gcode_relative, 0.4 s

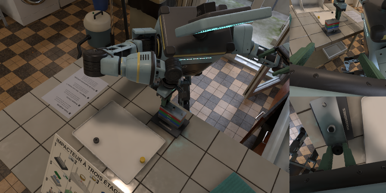R 357 -186 133, 1 1 -100, 63 -78 0, 25. L 316 284 286, 5 -89 -45, -100 -4 -3, 110. Base. Camera 949 -439 950, -60 15 -78, 16 98 6

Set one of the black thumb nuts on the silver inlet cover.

T1 G91 G1 X-0.2 Y0.5 Z-0.3 A0.1 B0.6 C-47.5 S16.7
